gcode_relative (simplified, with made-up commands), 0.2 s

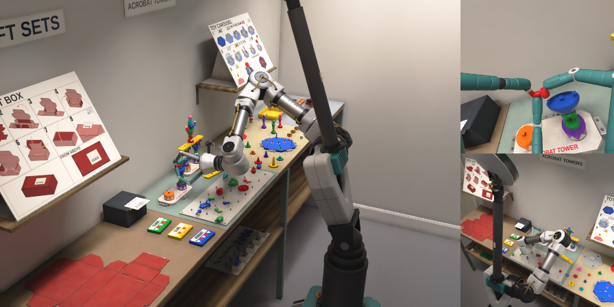R 723 27 118, 98 2 -19, -14 -58 -80, 20, tips 0 -17 166, 14 8 167, -14 8 167. Camera -228 1682 1002, 35 -84 -40, -92 -39 0

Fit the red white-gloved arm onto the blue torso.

G91 G1 X-0.9 Y0.3 Z-5.8 A-0.1 B0.3 C0.7 S5.2
